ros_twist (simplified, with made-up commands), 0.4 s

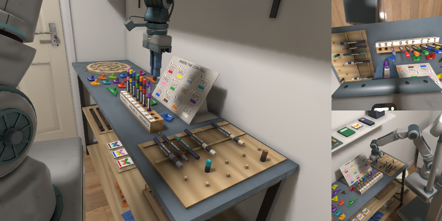R 409 373 202, 1 0 -100, -17 98 0, 13. Base. Camera 202 -280 391, 33 84 -43, 94 -33 7

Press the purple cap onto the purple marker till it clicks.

twist: {linear: {x: -0.018, y: 0.056, z: -0.023}, angular: {x: 0.00, y: 0.00, z: 0.00}}
gripper: {position: 0.000}
cmd_vel: {linear: {x: 0.000, y: 0.000}, angular: {z: 0.000}}
